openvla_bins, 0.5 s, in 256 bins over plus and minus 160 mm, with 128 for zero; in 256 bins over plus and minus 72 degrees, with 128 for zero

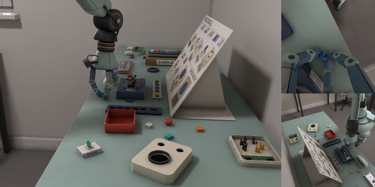R -133 -1 1018, -11 96 26, -47 -28 84, 12, tips 0 -29 147, 6 3 146, -5 3 146. Base. Camera 375, 2 -94 -35

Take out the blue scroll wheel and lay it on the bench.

128 128 128 128 128 128 123 128 112 128 148 141 129 100 145 128 128 128 128
